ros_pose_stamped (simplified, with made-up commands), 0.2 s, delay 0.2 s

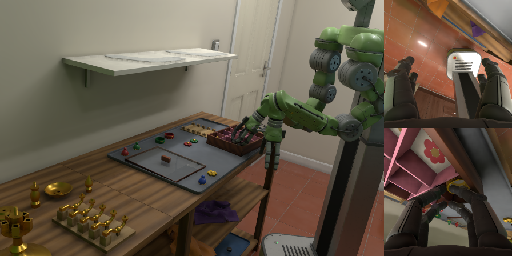R 475 -27 58, 51 -7 -86, -24 95 -22, 4, tips 18 -10 147, 18 11 147, -18 8 146, -18 -9 146. L 363 218 86, 0 0 -100, 0 -100 0, 126, tips 18 74 147, 18 -74 147, -18 -74 147, -18 74 147. Base. Camera 688 1586 657, 1 -95 -33, -99 -4 11
right_pose: {position: {x: 0.4748, y: -0.0269, z: 0.0576}, orientation: {x: -0.145, y: 0.953, z: -0.074, w: 0.256}}
right_gripper: {position: 0.0043}
right_thumb: {thumb_x: 0.0184, thumb_y: -0.0098, thumb_z: 0.1470}
right_index: {index_x: 0.0184, index_y: 0.0106, index_z: 0.1471}
right_middle: {middle_x: -0.0184, middle_y: 0.0076, middle_z: 0.1461}
right_ring: {ring_x: -0.0184, ring_y: -0.0091, ring_z: 0.1458}
left_pose: {position: {x: 0.3631, y: 0.2180, z: 0.0856}, orientation: {x: -1.000, y: 0.000, z: 0.001, w: 0.000}}
left_gripper: {position: 0.1261}
left_thumb: {thumb_x: 0.0184, thumb_y: 0.0740, thumb_z: 0.1466}
left_index: {index_x: 0.0184, index_y: -0.0741, index_z: 0.1465}
left_middle: {middle_x: -0.0184, middle_y: -0.0741, middle_z: 0.1465}
left_ring: {ring_x: -0.0184, ring_y: 0.0741, ring_z: 0.1465}
base: {forward: 0.0000, left: 0.0000, turn_left: 0.000}

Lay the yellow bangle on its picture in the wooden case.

right_pose: {position: {x: 0.4746, y: -0.0273, z: 0.0585}, orientation: {x: -0.145, y: 0.953, z: -0.074, w: 0.256}}
right_gripper: {position: 0.0122}
right_thumb: {thumb_x: 0.0184, thumb_y: -0.0139, thumb_z: 0.1465}
right_index: {index_x: 0.0184, index_y: 0.0146, index_z: 0.1466}
right_middle: {middle_x: -0.0184, middle_y: 0.0132, middle_z: 0.1471}
right_ring: {ring_x: -0.0184, ring_y: -0.0135, ring_z: 0.1468}
left_pose: {position: {x: 0.3631, y: 0.2182, z: 0.0856}, orientation: {x: -1.000, y: 0.000, z: 0.001, w: 0.000}}
base: {forward: 0.0000, left: -0.0001, turn_left: 0.000}
